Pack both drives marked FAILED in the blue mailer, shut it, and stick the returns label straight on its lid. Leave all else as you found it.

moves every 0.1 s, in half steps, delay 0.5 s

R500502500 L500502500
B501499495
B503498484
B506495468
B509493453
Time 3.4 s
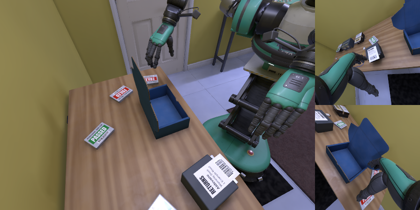C547 R500588397501600499431500428096t515488623i521606624m504606625r487607622l472604602e552535492 L568588316500600500570500572096t515512623i521394624m504394625r487393622l472396602e658563293

B512491441
B513490434
B514488430
B514489430
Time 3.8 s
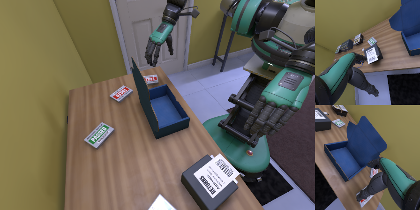C547 R499587401500600499429500430096t515488623i521606624m504606625r487607622l472604602e553535494 L564587318499600501572500569096t515512623i521394624m504394625r487393622l472396602e655563293

B513490433
B511491441
B509492454
B506495468
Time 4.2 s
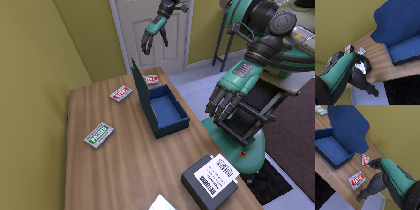C547 R492588431500600499416500446096t515488623i521606624m504606625r487607622l472604602e565536512 L538588336500600501585500553096t515512623i521394624m504394625r487393622l472396602e620563293

B503498484
hold
hold
hold
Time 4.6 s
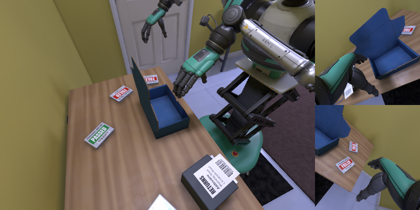C547 R491588455500600499408500461096t515488623i521606624m504606625r487607622l472604602e575536522 L521588354500600501592500539096t515512623i521394624m504394625r487393622l472396602e598563297

hold
hold
hold
hold
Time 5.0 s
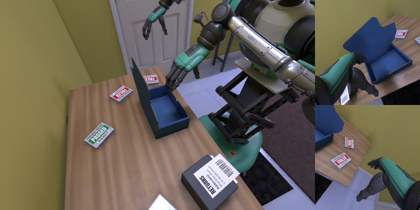C547 R491588462500600499407500464096t515488623i521606624m504606625r487607622l472604602e579536525 L518588359500600500594500535096t515512623i521394624m504394625r487393622l472396602e589563300

hold
R500502500
R497504501500496500500
R492506503502492501500e489524507
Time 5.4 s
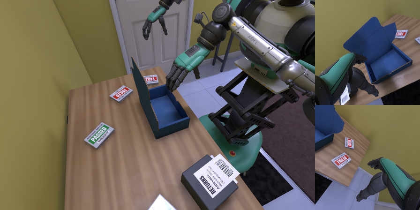C547 R491588462500600499407500464096t515488623i521606624m504606625r487607622l472604602e579536525 L518588359500600501594500535096t515512623i521394624m504394625r487393622l472396602e589563300

R486508503503488499500e481538510
R481512504503484499500e474544507
R478516502503480499500e469558508
R474522501503476499500e462570505
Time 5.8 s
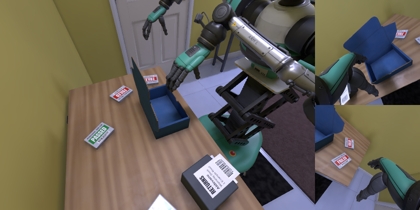C547 R491588462500600499407500463096t515488623i521606624m504606625r487607622l472604602e579536525 L518588359500600501594500535096t515512623i521394624m504394625r487393622l472396602e589563300

R474528496503470497500e452578497
R473534488505464498500e449582489
R474540479503460497500e443590481
R477546470501456496500e443590470
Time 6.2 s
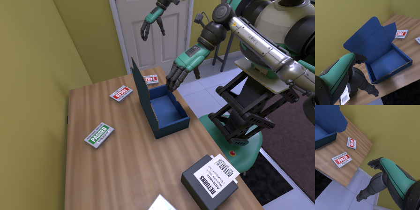C547 R488589462501600501411501455096t515488623i521606624m504606625r487607622l472604602e576542527 L518588359500600501594500535096t515512623i521394624m504394625r487393622l472396602e589563300

R480546458501452498500
R483550449501448498500
R488546440501446498500e444574440
R494542431498446499500e446568433
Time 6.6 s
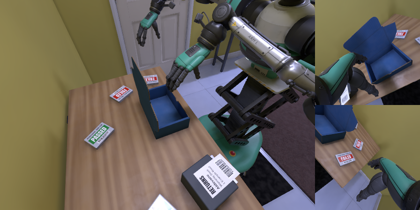C547 R482595461502600504424504435096t515488623i521606624m504606625r487607622l472604602e566559526 L518588359500600501594500535096t515512623i521394624m504394625r487393622l472396602e589563300

R499540429498448499500e453558431
R503536430497452501500e461548434
R506526434495456502500e468536439
R509520442496462500500e474528445
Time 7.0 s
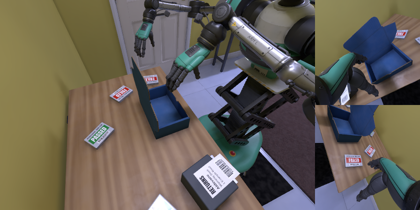C547 R478606449503600505458505409096t515488623i521606624m504606625r487607622l472604602e551581515 L518587359500600501594500535096t515512623i521394624m504394625r487393622l472396602e589563300

R510516452496468500500e479520454
R507512464496478500500e485514466
R504506478497486501500e493506480
R504504491
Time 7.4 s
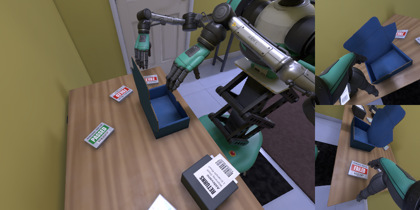C547 R478613436501600503490503401096t515488623i521606624m504606625r487607622l472604602e544590504 L518588359500600501594500535096t515512623i521394624m504394625r487393622l472396602e589563300

hold
hold
hold
hold
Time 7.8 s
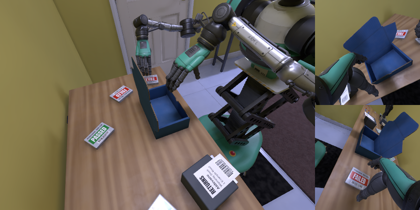C547 R480615426500600500512500401096t515488623i521606624m504606625r487607622l472604602e539596493 L518588359500600501594500535096t515512623i521394624m504394625r487393622l472396602e589563300

R500502500
hold
R500504500
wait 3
R501536496500498500500t500504501i500496501m500496500r500496500l500497502
R501570492500496500500t500507502m500498500
